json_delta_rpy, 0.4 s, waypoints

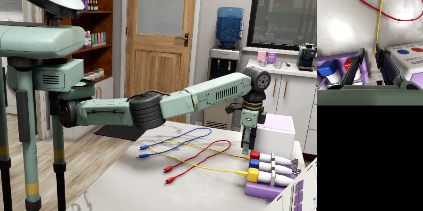R 836 -76 922, 3 10 -99, 36 93 11, 30. Base. Camera 563 -1157 1375, -3 96 -29, 100 5 5

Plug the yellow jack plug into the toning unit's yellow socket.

{"arm": {"position": {"x": 14.6, "y": 22.2, "z": -12.8}, "rotation": {"roll": 0.3, "pitch": -0.4, "yaw": -0.3}}, "base": {"forward": 0.3, "left": 0.4, "turn_left": 0.0}}
